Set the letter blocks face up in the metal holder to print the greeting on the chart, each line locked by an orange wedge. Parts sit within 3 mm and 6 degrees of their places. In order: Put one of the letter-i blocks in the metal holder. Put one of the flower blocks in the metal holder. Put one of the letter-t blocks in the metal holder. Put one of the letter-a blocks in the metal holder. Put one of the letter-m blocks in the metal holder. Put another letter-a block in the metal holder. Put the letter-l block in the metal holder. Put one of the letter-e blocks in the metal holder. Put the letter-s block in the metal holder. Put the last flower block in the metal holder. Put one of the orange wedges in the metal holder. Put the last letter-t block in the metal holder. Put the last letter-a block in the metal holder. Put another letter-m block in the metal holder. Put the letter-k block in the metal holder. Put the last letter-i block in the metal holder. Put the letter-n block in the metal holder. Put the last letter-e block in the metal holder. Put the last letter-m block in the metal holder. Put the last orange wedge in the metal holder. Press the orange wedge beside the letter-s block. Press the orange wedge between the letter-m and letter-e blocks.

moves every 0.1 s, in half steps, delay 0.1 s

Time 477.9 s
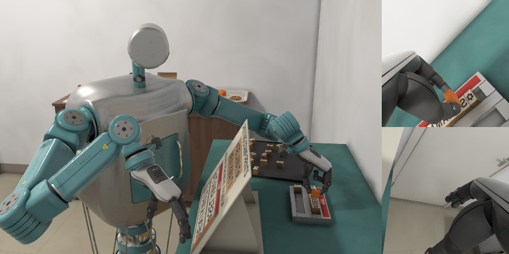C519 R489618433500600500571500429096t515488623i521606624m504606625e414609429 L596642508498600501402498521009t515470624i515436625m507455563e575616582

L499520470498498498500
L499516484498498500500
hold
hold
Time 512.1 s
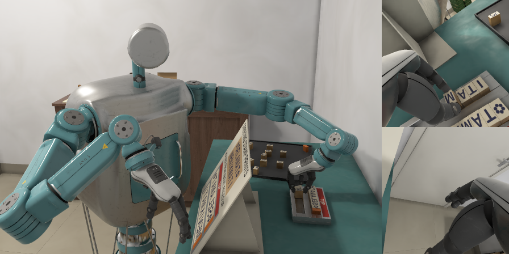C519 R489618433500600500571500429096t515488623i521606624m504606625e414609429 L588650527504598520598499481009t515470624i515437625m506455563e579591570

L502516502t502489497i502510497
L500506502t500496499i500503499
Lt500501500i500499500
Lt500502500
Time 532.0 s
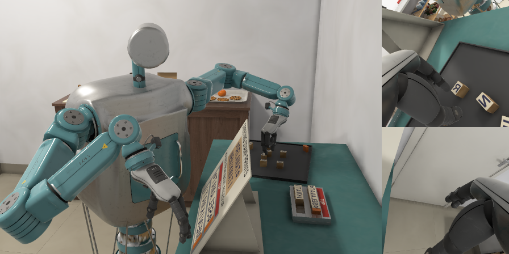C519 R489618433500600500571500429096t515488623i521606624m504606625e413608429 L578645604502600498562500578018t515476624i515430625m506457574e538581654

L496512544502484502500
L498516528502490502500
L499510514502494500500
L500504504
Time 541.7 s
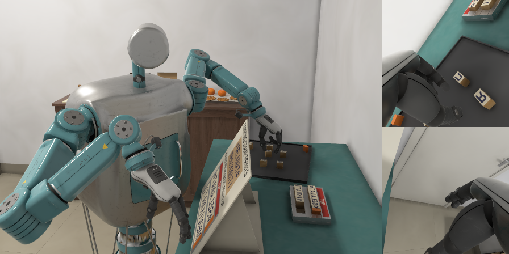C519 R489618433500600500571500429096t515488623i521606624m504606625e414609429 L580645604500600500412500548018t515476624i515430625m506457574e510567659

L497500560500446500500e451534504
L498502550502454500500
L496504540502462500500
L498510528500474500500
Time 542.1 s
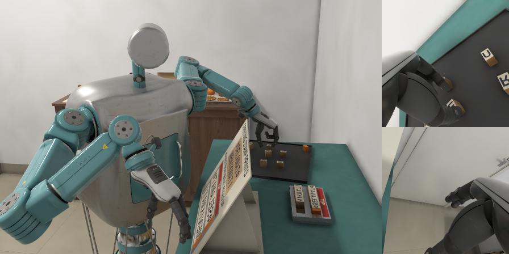C519 R489618433500600500571500429096t515488623i521606624m504606625e414609429 L579645616501600500401501511018t515476624i515430625m506457574e499574661

L498516518500484500500
L499512510
hold
L500500500500498500500
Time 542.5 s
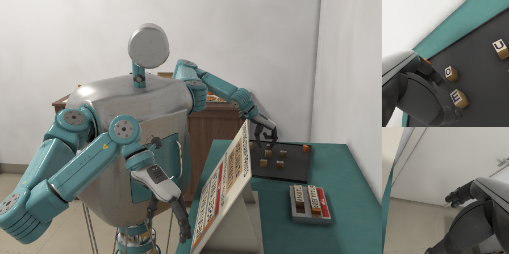C519 R489618433500600500571500429096t515488623i521606624m504606625e414609429 L579647620501600500400501501018t515476624i515430625m506457574e497577661

hold
hold
L508508499502502502500
L514514499
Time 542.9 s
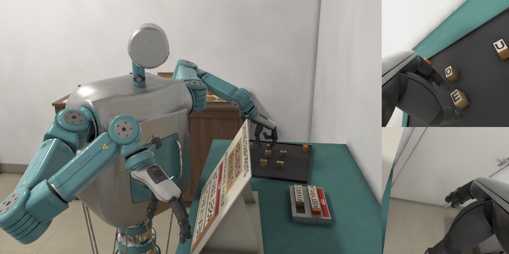C519 R489618433500600500571500429096t515488623i521606624m504606625e414609429 L579647620501600500400501500018t515476624i515430625m506457574e497577661

L516518499
L512520499
L506520499
L502518500t500497500i500501500
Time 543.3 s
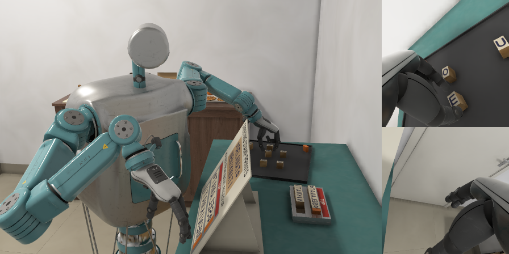C519 R489618433500600500571500429096t515488623i521606624m504606625e414609429 L582652620500600500400500501018t515476624i515430625m506457574e502579661

L500512500t500495500i500504500
hold
Lt500496500i500504500
Lt500496500i500504500
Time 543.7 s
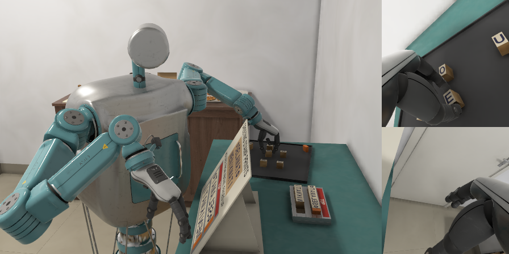C519 R489618433500600500571500429096t515488623i521606624m504606625e414609429 L582654620500600500400500501012t515472624i516433625m506457574e502581662

Lt500496500i500504500
Lt500498499i500502499
Lt501492498i501507498m500500498
Lt501487496i502513496m500500497
Lt501485496i502514496
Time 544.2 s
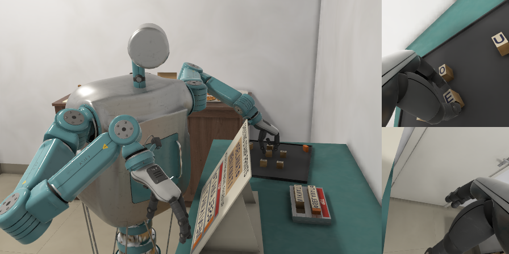C519 R489618433500600500571500429096t515488623i521606624m504606625e414609429 L582653620500600500400500501009t516470624i516435625m506457573e502581662

Li502514496m500500497
Lm500500497
Li502514496m500500497
Lm500500497
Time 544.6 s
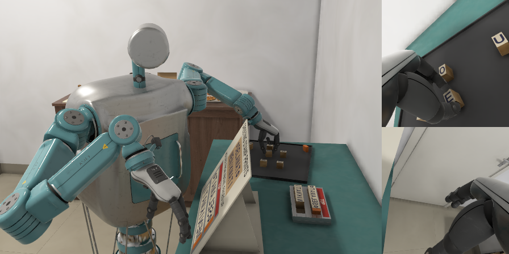C519 R489618433500600500571500429096t515488623i521606624m504606625e414609429 L582653620500600500400500501008t515469624i516436625m507456569e502581662

hold
L500498500m500500497
L500492500
L500484500m500500497
L500468500
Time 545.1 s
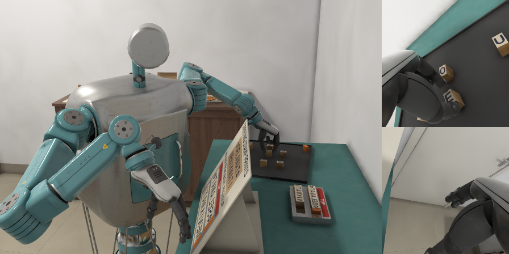C519 R489618433500600500571500429096t515488623i521606624m504606625e414609429 L582653620500600500400500501008t515469624i516436625m507456566e502580662

L500456498500502502500
L501454490500510502500m500499499e496470496
L500460478500518500500
L501474468500526500500
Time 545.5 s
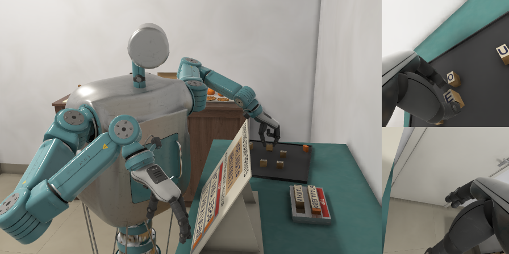C519 R489618433500600500571500429096t515488623i521606624m504606625e414609429 L582645619499600501400499504008t515469624i516436625m507456564e501575661

L501488462500534500500
L502498454500542500500
L503500446498548500500
L504500436498556500500e547484496
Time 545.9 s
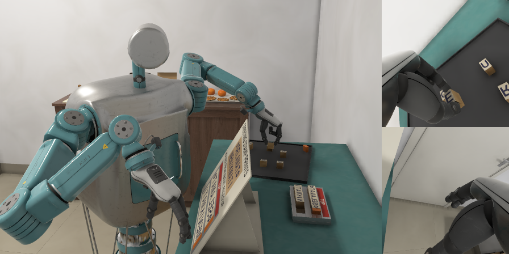C519 R489618433500600500571500429096t515488623i521606624m504606625e414609429 L582641611499600501404499528009t515469624i516436625m507455563e505570660

L502502428500562500500e559490495
L503502424500566500500e567498492
L503502422498570502500t502485496e573514490
L503500422498570502500e575530489
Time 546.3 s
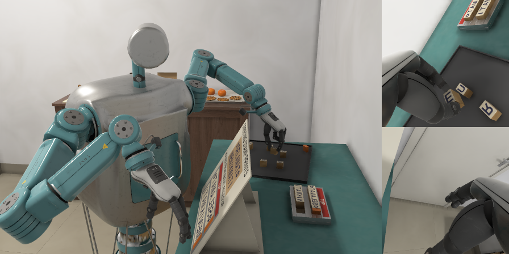C519 R489618433500600500571500429096t515488623i521606624m504606625e414609429 L583641596499600501426499567009t515469624i516436625m507455563e517567659

L503500422498570500500e580540485
L501500422500570500500e584542477
L503500422500570500500
L503500422498568500500
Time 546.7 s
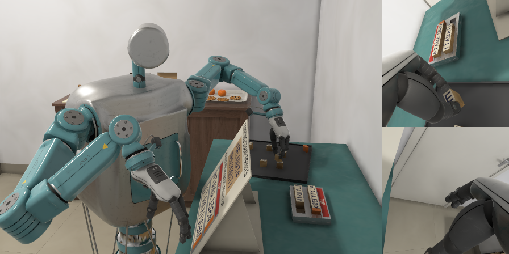C519 R489618433500600500571500429096t515488623i521606624m504606625e414609429 L583641579499600501469499595009t516469624i516436625m507455563e534575655

L503500422498568500500
L503500422500568500500
L503502422500568500500
L503502422500568500500
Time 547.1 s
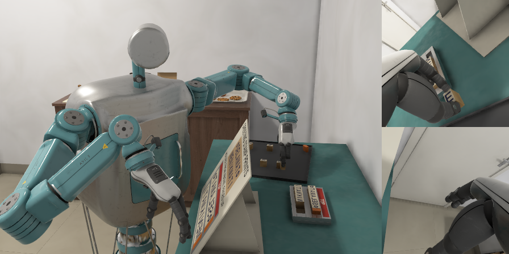C519 R489618433500600500571500429096t515488623i521606624m504606625e414609429 L584641562499600501519500598009t516469624i516436625m507455563e554582644

L503500422498570500500
L503500422498570500500
L503500422500568500500e562520385
L501500420500568498500
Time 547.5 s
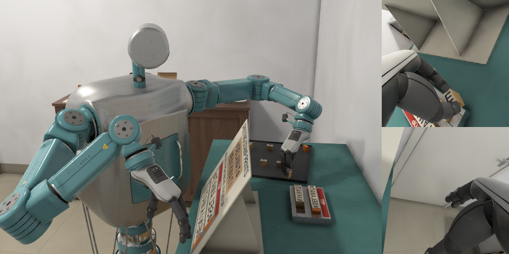C519 R489618433500600500571500429096t515488623i521606624m504606625e414609429 L584642545499600500565501576009t516469624i516436625m507455563e571589624

L501500420500568498500
L501502422500568500500
L502502426500566500500
L502500432500560500500
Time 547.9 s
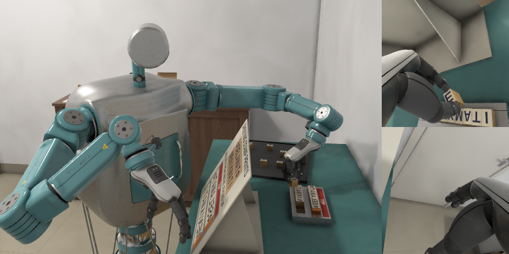C519 R489618433500600500571500429096t515488623i521606624m504606625e414609429 L585642529499600500594501534009t516469624i516436625m507455563e580592596

L501500438500554498500e494494389
L501502448500544498500e490488403
L502506460500534498500e487496425
L502514472498524500500e487504447
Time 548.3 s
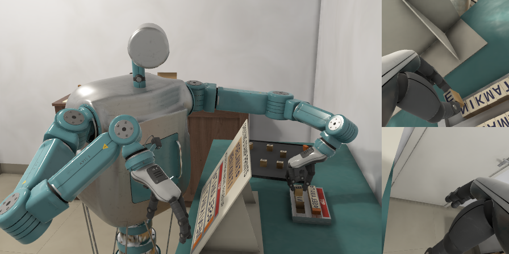C519 R489618433500600500571500429096t515488623i521606624m504606625e414609429 L585642515499600501600501494009t516469624i516436625m507455563e580592572

L500520482498516500500
L499514492500508498500
hold
hold
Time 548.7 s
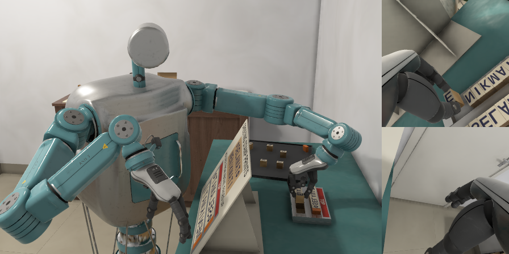C519 R489618433500600500571500429096t515488623i521606624m504606625e413608429 L585645511499600500598501481009t516469624i516436625m507455563e577593564

L500500500500500500500
hold
hold
L502506502500498498500
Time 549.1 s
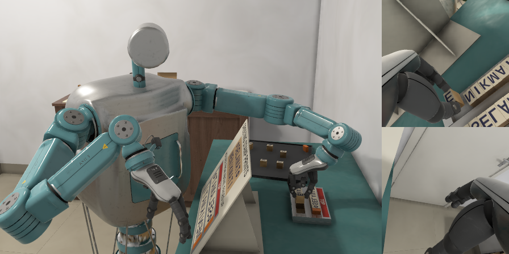C519 R489618433500600500571500429096t515488623i521606624m504606625e413608429 L585645511499600500598501481009t516469624i516436625m507455563e577593564

L504514502500498496500
L502520502
L500522500
L500522500
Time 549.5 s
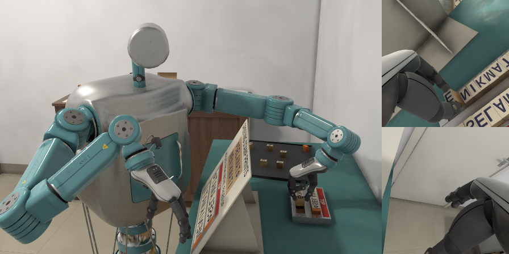C519 R489618433500600500571500429096t515488623i521606624m504606625e413608429 L585648511501600501598499482009t516469624i516436625m507455563e577594564

L502520502
L502518504
L500514502t502489497i501511497
L500506502t500496499i500504499
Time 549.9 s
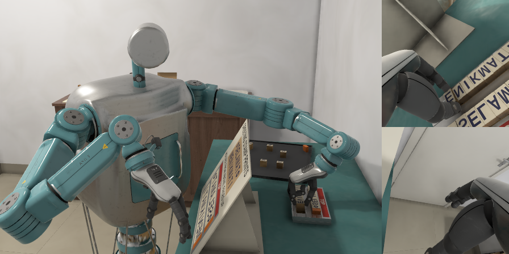C519 R489618433500600500571500429096t515488623i521606624m504606625e413608429 L586652512501600501598499482009t516469624i516436625m507455563e577596564

Lt500501500i500499500
Li500499500
Lt500502500i501498500
Lt500502500i500498500
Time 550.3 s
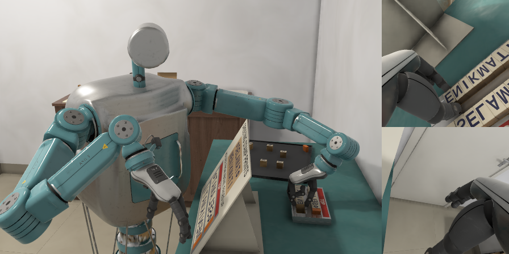C519 R489618433500600500571500429096t515488623i521606624m504606625e413608429 L586653512501600501598499482011t516471625i516434625m507455563e577596564

Lt500502500i500498500
L500498500t500502500i500499500m500500501
L500492500t500503500m500501505
L500482500t500504500i500499500m500502507
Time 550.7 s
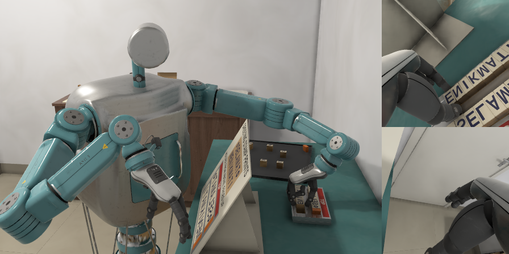C519 R489618433500600500571500429096t515488623i521606624m504606625e413608429 L586652512501600501598499482014t516473625i516432625m507456564e577596564

L497472508500498500500i499499500m500501507
L496464518502494500500m500500506
L497472536504490498500i499499500
L493484552508486499500
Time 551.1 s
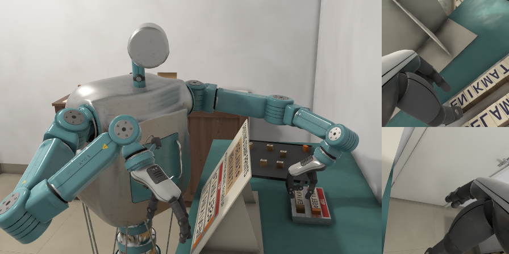C519 R489618433500600500571500429096t515488623i521606624m504606625e413608429 L585646514501600501599499485018t515476624i515431625m507457572e578594567

L490494567510482501500m500500502e513492575
L489498579512480501500
L487500597514474501500
L486500611516470501500
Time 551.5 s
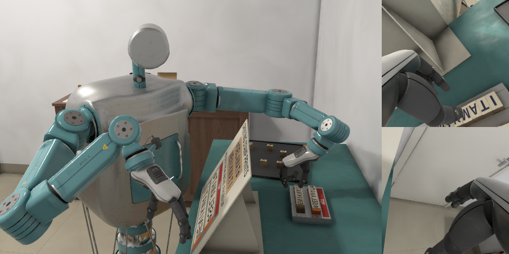C519 R489618433500600500571500429096t515488623i521606624m504606625e414609429 L583645530502600509600499498018t515476624i515430625m507457574e581593583

L485500621516468503500
L485500623518468506500
L485500623518468506500
L485500625518468506500
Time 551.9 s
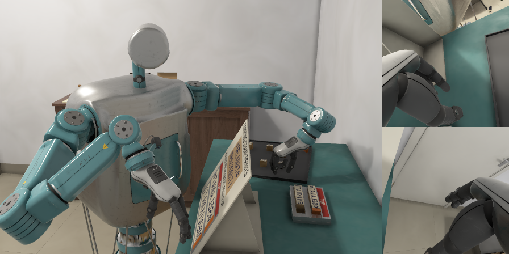C519 R489618433500600500571500429096t515488623i521606624m504606625e414609429 L580645556496598521598499522018t515477624i515430625m507457574e578592608

L485500625517468508500
L487502625517468508500
L487502625517468510500
L485500625515468509500
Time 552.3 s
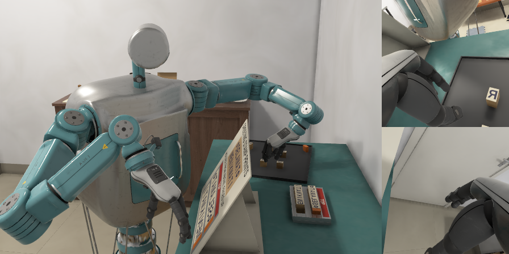C519 R489618433500600500571500429096t515488623i521606624m504606625e414609429 L576645584486594530590499544018t515477624i515430625m507457574e567588629

L487500625515466509500
L487500625515468511500e441484557
L487502625515468511500e446488545
L487502623513468511500e453484536
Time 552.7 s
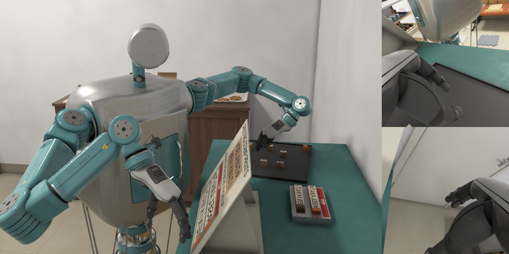C519 R489618433500600500571500429096t515488623i521606624m504606625e414609429 L573645611470589534576500565018t515477624i515430625m507457574e554583644

L488500617513470513500
L489500605511474511500
L492504586507480509500
L494506566505484507500
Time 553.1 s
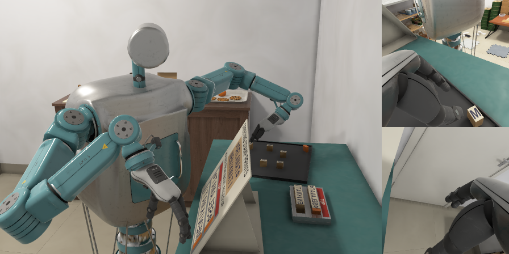C519 R489618433500600500571500429096t515488623i521606624m504606625e413609429 L569645635455583533560500580018t516477624i515430625m507457574e546580650

L496512544506490505500
L497516530504494502500
L499512514502498502500
hold
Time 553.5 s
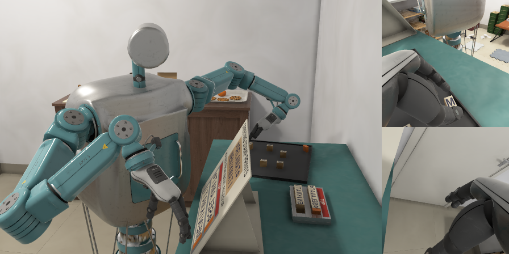C519 R489618433500600500571500429096t515488623i521606624m504606625e413609429 L568647644450581532554500584018t515477624i515430625m507457574e546580650

hold
hold
L497508494
L493514487500500498500
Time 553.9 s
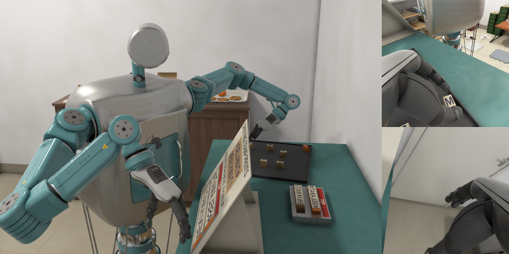C519 R489618433500600500571500429096t515488623i521606624m504606625e413608429 L568647644450581532554500584018t515477624i515430625m507457574e546580650

L493518487
L495520492
L496522496
L498518498t500497500i500503500
